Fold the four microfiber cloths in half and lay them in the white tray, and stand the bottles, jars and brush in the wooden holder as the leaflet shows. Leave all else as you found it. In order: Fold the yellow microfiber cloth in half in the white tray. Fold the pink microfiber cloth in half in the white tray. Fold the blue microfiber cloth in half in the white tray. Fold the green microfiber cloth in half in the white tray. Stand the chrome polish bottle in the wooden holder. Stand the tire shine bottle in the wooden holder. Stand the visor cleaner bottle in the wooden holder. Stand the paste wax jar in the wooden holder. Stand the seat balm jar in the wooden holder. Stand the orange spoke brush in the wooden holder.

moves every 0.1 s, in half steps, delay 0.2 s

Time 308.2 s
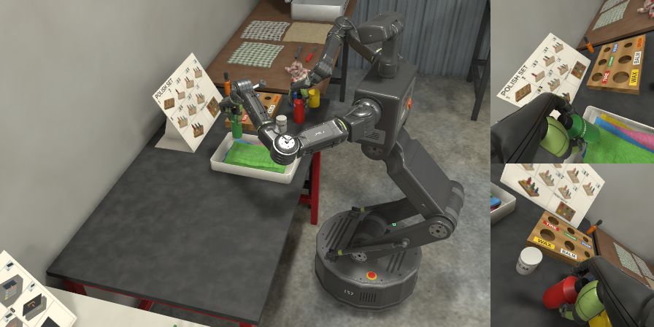C538 R543778715500600500418500557042t515515624i523573626m506572625r490541558l479540552e598714767 L473759658500600500555500417033t515482624i524432625m507435625r490457556l478458551e519738575

R488452505
R477448506498498501500r499501499l500501499
R466450509498496501500
R455458510500494500500
R446468507500492500500
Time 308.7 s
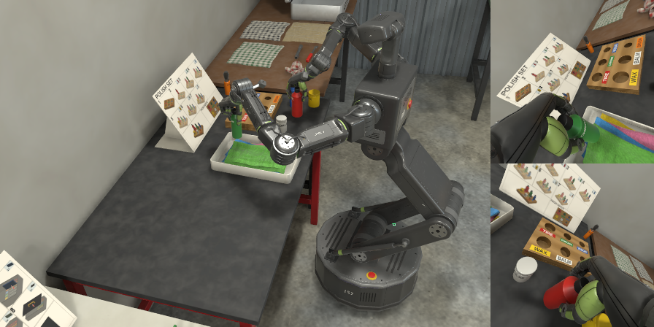C538 R539768715500600499418500557042t515515624i523573626m506572625r490542557l478541551e600709766 L473759658500600500555500417033t515482625i524432625m507435625r490457556l478458551e519738575

R434478503499492502500
R429486502499492502500
R427492501499490502500e468504474
R424494502499490502500
R422496502501490502500
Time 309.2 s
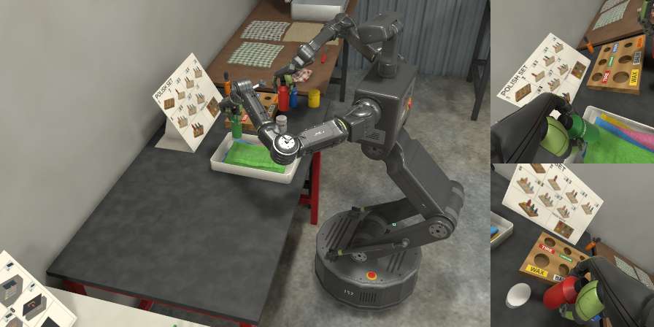C538 R521762717500600499414500551042t515515624i523573626m506572625r490542556l478541551e594709761 L473759658500600500555500417033t515482625i524432625m507435625r490457556l478458551e519739575

R422496502500490500500
R424496502500490500500
R424496502499492502500
R425496500501492502500
R425496500501490502500
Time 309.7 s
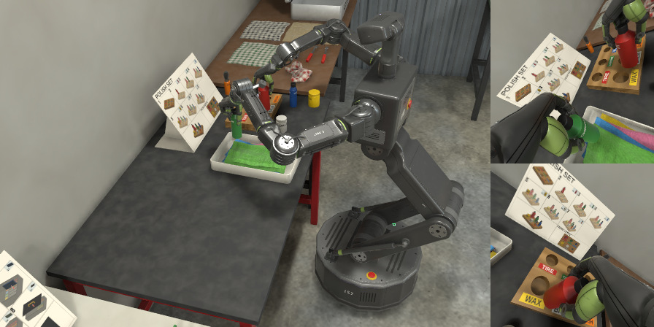C538 R499761717501600499409501542042t515515624i523573626m506572625r490542556l478541551e583713751 L473759658500600500555500417033t515482625i524432625m507435625r490457556l478458551e519738575

R427496501499490502500
R432500503499492502500 Lt502485497
R441506501499494502500
R451510502499494502500
R461514503499494502500
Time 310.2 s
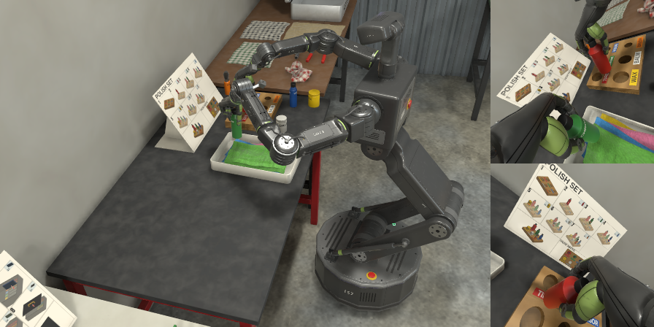C538 R479761718500600500406500535042t515515624i523573626m506572625r490542556l478542551e573719736 L473759658500600500555500417033t515482625i524432625m507435625r490457556l478458551e519738575

R474516503
R489514501t500515498i500492498r500501499
R499510502
R504504501
hold
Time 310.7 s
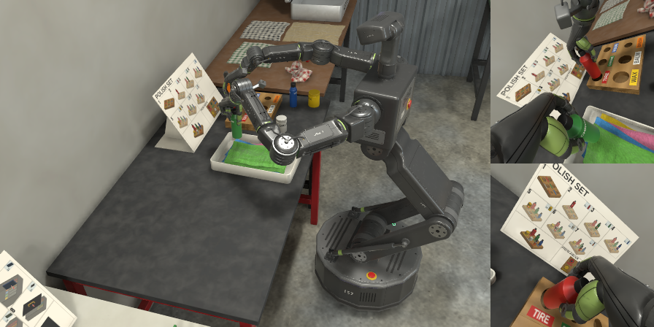C538 R470766718500600499405500532042t515515624i524572626m506572625r490542556l478542551e569724728 L473759658500600500555500417033t515482624i524432625m507435625r490457556l478458551e519738575

hold
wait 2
R506494500
hold
hold
R504496499
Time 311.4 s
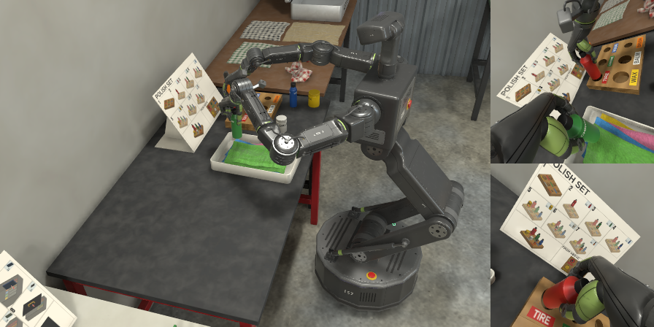C538 R470767718500600499405500532042t515515624i524572625m507572625r490543556l478542551e569724729 L473759658500600500555500417033t515482624i524432625m507435625r490457556l478458551e519738575

hold
hold
R506498502
R506500502
R504504501
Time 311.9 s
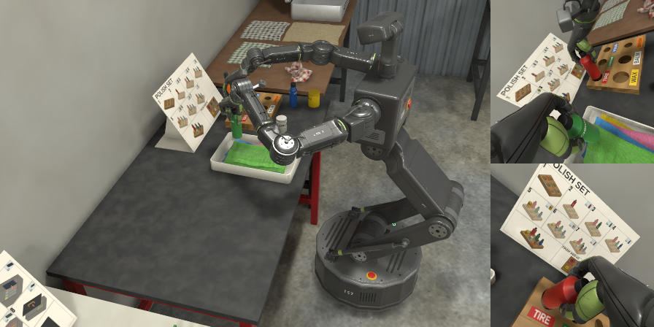C538 R470767718500600499405500532042t515515624i524572625m507572625r490543556l478542551e569724729 L473759658500600500555500417033t515482624i524432625m507435625r490457556l478458551e519738575

R504506501
R504506501
R504506501
R506508502t502516498
R506508502
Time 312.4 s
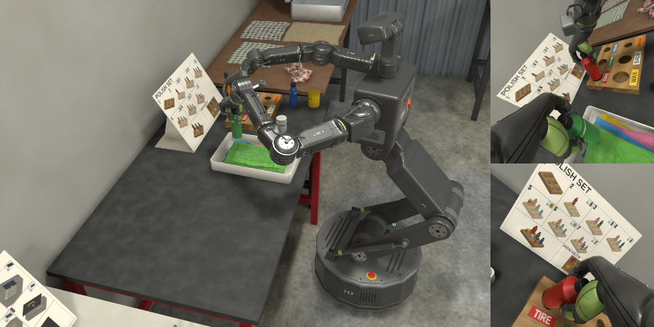C538 R470769718500600499405500532042t515515624i524572625m507572625r490543556l478542551e569725729 L473759658500600500555500417033t515482624i524432625m507435625r490457556l478458551e519738575

R504506501
R504506501
R504506501
R506506502
R506506500
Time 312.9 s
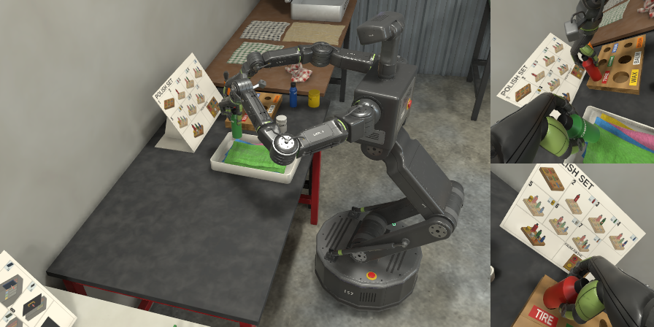C538 R470772718500600499405500532042t516515624i524572625m507572625r490543556l478542551e569727729 L473759658500600500555500417033t515482624i524432625m507435625r490457556l478458551e519738575

R504506499
R504506501
R504506501
R504506501
R504504501
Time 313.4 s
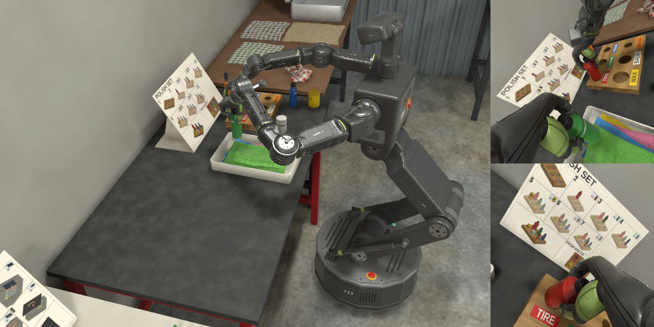C538 R470775718500600499405500532042t516515624i524572625m507572625r490543556l478542551e569728730 L473759658500600500555500417033t515482624i524432625m507435625r490457556l478458551e519738575

R504502499
R506502500
R506502500
R504502501
R504502501
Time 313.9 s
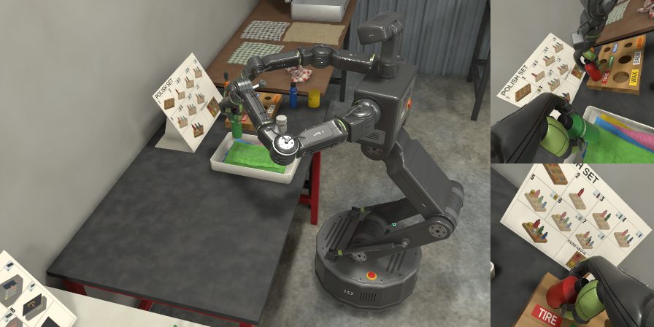C538 R470776718500600499405500532042t516515624i524572625m507572625r490543556l478542551e569729730 L473759658500600500555500417033t515482624i524432625m507435625r490457556l478458551e519738575

R504496501
hold
hold
hold
hold
hold
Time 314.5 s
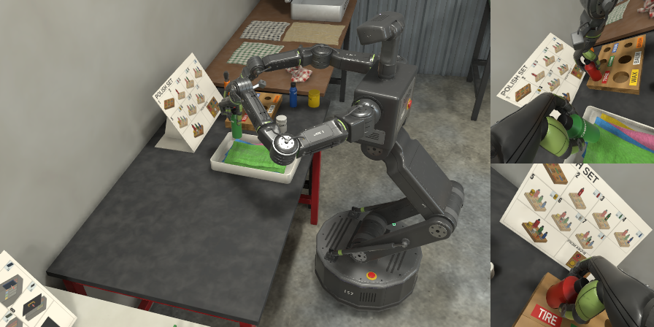C538 R470776718500600499405500532042t516515624i524572625m507572625r490543556l478542551e569729730 L473759658500600500555500417033t515482624i524432625m507435625r490457556l478458551e519738575

Rt500509499i499495499m500496499
Rt500502500i500499500m500499500
Rt500498500i500502500m500502500
Rt500496500i500504500m500504500
Rt500493500i500510500m500511500r500499501l500499501
Rt500487500i500516500m500517500r500499502
Rt499492500i500513500m500513500r500500505l501498505
Rt499497500i499507500r500499504l501499504
Rr500499507l501498504
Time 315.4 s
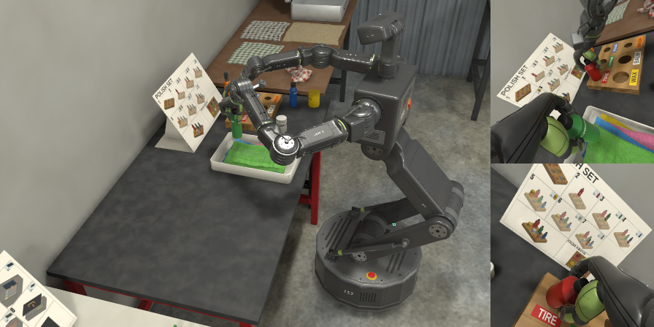C538 R470776718500600499405500532067t516504625i524586626m507586626r490542557l478541552e569729730 L473759658500600500555500417033t515482624i524432625m507435625r490457556l478458551e519738575

Rt500502500l500500504
Rr500499505l500500504
Rr500500502
Rr500500501
hold
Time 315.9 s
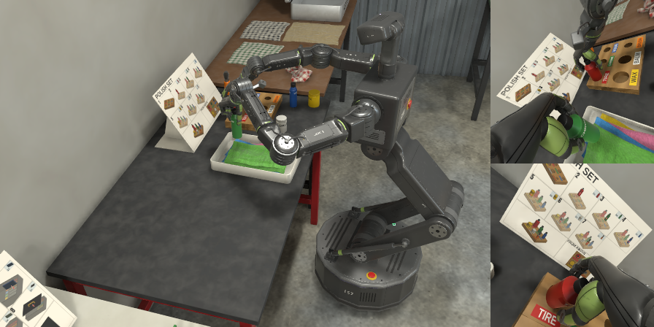C538 R470776718500600499405500532070t515504625i524590626m507589626r490540565l478539559e569729730 L473759658500600500555500417033t515482624i524432625m507435625r490457556l478458551e519738575

hold
R504488501
R504478501
R504464499
R506454500
R506448502
R509446505
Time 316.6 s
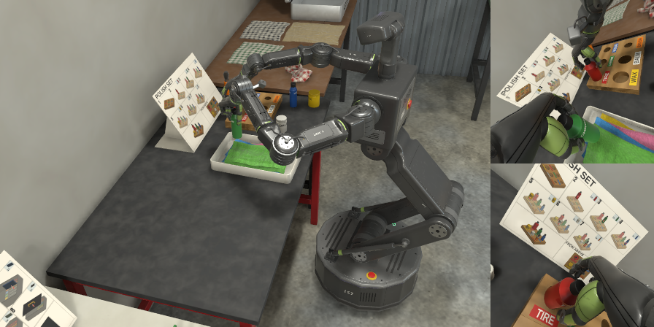C538 R470771718500600499405500532070t515504625i524590626m507589626r490540566l478539559e569725729 L473759658500600500555500417033t515482624i524432625m507435625r490457556l478458551e519738575

R518450510 L505496504
R528458519502502501500 L507496506
R543470530502506501500 L508496509
R556480536500508500500 L509496511
R566486538500508500500 L511496514
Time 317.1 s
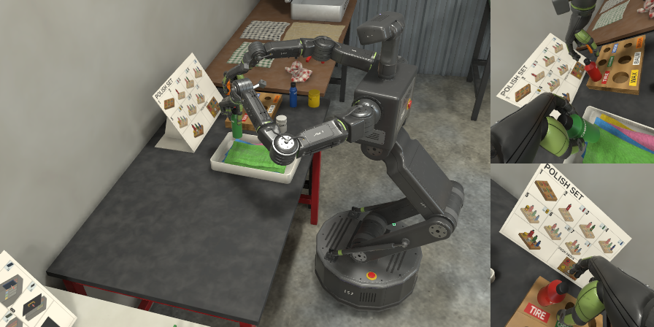C538 R474759721499600500406499533070t515504625i524590626m507589626r490540566l478539559e573718736 L473759658500600500555500417033t515482624i524432625m507435625r490457556l478458551e519738576

R570490540500508500500 L512496516
R572492538500508500500 L516496522
R576498537501508498500 L518496530
R579500536501508498500 L520498537
R579500536498508499500 L523498540
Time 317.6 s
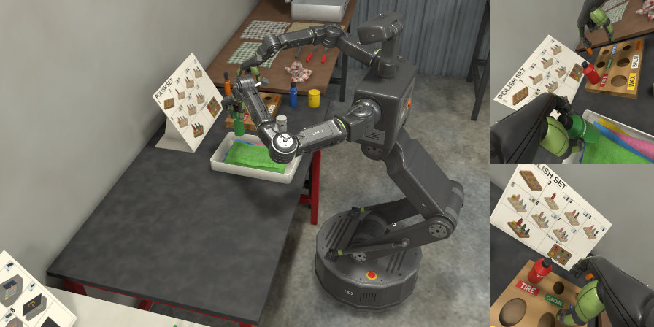C538 R492756731499600501408499540070t515504625i524590626m507589626r490540566l478539559e587713756 L476759663500600500555500417033t515482624i524432625m507435625r490457556l478458551e518739579

R580500534498508499500 L523496540500502500500
R580500534501508498500 L523496542
R578502534501508498500 L524496545
R574502531500508500500 L525496549
R567504526500508500500 L526496558
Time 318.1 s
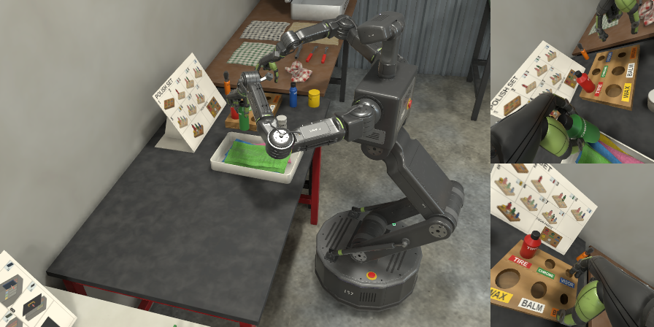C538 R513757741499600501412499547070t515504625i524590626m507589626r490540566l478539559e603712770 L481759674500600500554500416033t515482624i524432625m507435625r490457556l478458551e515738587

R562504523499508498500 L526498566500502500500e486492554
R556506521499506498500 L526500573e487488563
R551506517500506500500 L525498576
R546504514500506500500 L523498576500502500500
R539502510501506498500 L519498575
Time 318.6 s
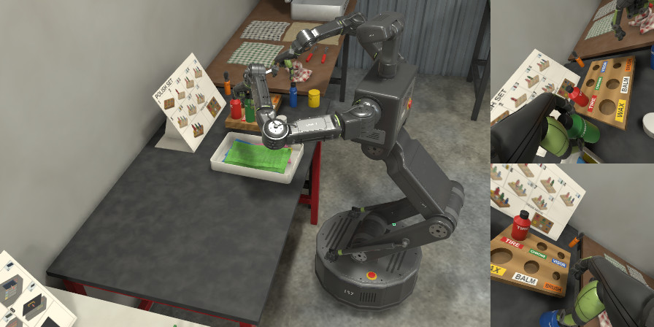C538 R530759747499600500415499553070t515504625i524590626m507589626r490540566l478539559e617713777 L488759692500600500553500415033t515482624i524432625m507435625r490457556l478458551e511737602

R527502506 L513500575
R520502504500502500500 L509500576
R515502505 L505500575
R512500502 L503500572
R510500501 L498500568
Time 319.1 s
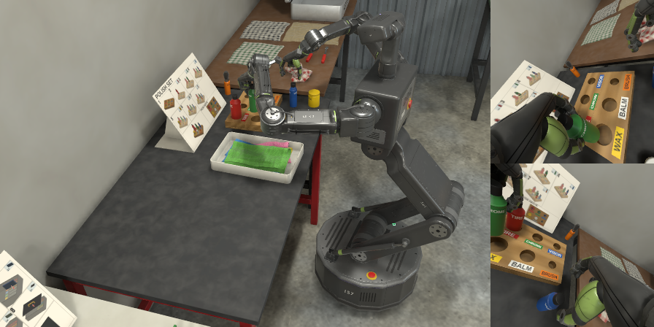C538 R538760750499600500418499557070t515504625i524590626m507589626r490540566l478539559e623714779 L491760713501600499553499415033t515482624i524432625m507435625r490457556l478458551e512735622

R509500498500502500500 L489502564
L477504556
L469506549
L465508542
L466508538
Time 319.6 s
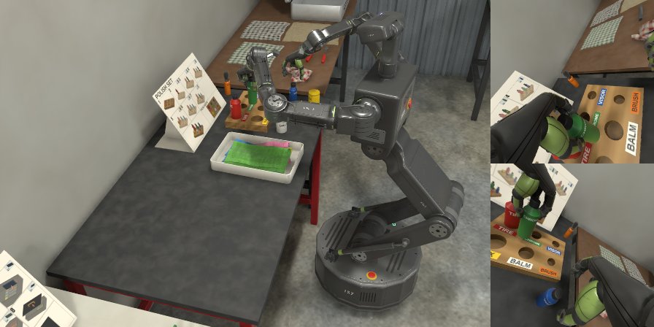C538 R540761750499600500418499557070t515504625i524590626m507589626r490540566l478539559e624715780 L488761731501600499553499415033t515482624i524432625m507435625r490457556l478458551e516734640

L468510530
L473514521
L478516512
L486518506
L493516502
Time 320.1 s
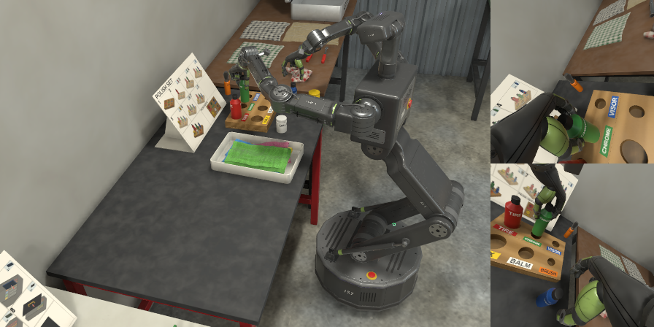C538 R540761750499600500418500557070t515504625i524590626m507589626r490540566l478539559e624715780 L479766740501600499553499415033t515482624i524432625m507435625r490457556l478458551e522733652

L498512499
L501504496
hold
hold
hold
